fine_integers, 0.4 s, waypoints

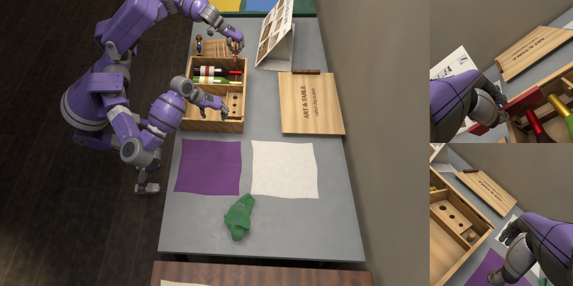R 489 -300 184, 0 0 -100, 100 0 0, 59, tips 15 9 124, 21 84 125, 4 84 125, -12 85 122. L 637 97 165, 5 -1 -100, -99 16 -5, 3, tips 16 -38 124, 25 -55 126, 7 -56 125, -11 -43 55. Base. Camera 452 -1133 1202, 2 56 -83, 99 -10 -4
48914,-29995,18361,22207,22182,-18,5950,1489,942,12440,2077,8394,12541,390,8390,12517,-1234,8480,12152,63748,9735,16549,-20083,23668,-626,255,1552,-3796,12424,2462,-5526,12567,692,-5575,12488,-1077,-4279,5550,0,0,0

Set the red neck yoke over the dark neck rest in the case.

48904,-29992,18388,22206,22183,1,5998,1497,912,12440,2072,8340,12542,392,8354,12540,-1227,8420,12154,63088,3994,16090,-20069,23699,-633,0,1828,-5898,11609,2143,-4492,12161,578,-4612,11995,-1080,-4281,5542,-25,0,0
